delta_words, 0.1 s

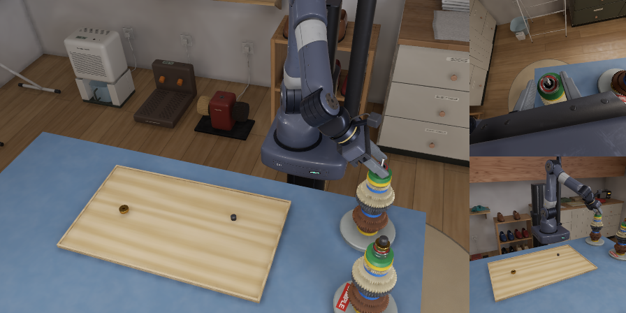R 309 758 767, 70 70 -13, -17 -1 -99, 46. Base. Camera 1017, -4 68 73, 100 6 0

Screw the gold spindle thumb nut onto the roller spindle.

R left 15 up 12 away 2 tipaway 0 B500500500
